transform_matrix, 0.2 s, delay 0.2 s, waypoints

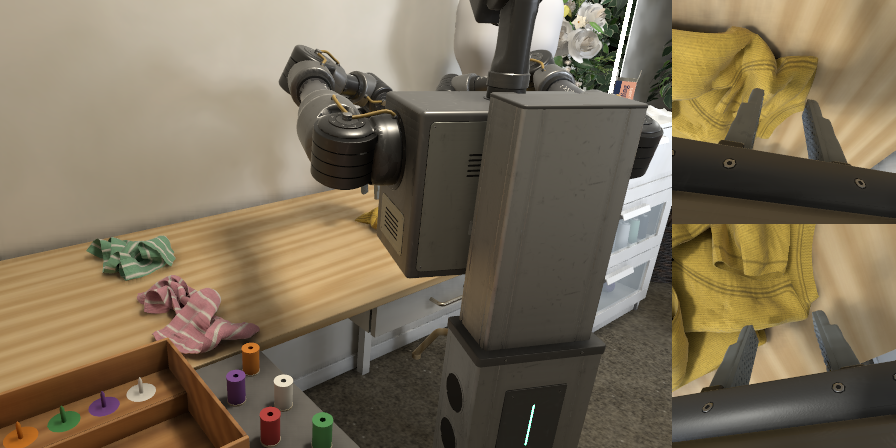R 657 -108 876, -1 25 -97, 98 19 4, 54. L 620 43 877, 11 -12 -99, 85 52 3, 39. Base. Camera -788 471 1392, 90 -21 -39, -21 -98 4
right matrix: -0.195 0.981 -0.014 0.657 0.948 0.192 0.254 -0.108 0.251 0.036 -0.967 0.876; gripper: 0.054
left matrix: -0.513 0.851 0.112 0.620 0.844 0.523 -0.116 0.043 -0.157 0.035 -0.987 0.877; gripper: 0.039
base: 0.000 0.000 0.000

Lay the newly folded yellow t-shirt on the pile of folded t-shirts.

right matrix: -0.116 0.993 -0.023 0.667 0.963 0.119 0.241 -0.098 0.242 0.006 -0.970 0.848
left matrix: -0.521 0.849 0.091 0.638 0.840 0.529 -0.119 0.049 -0.150 0.015 -0.989 0.849
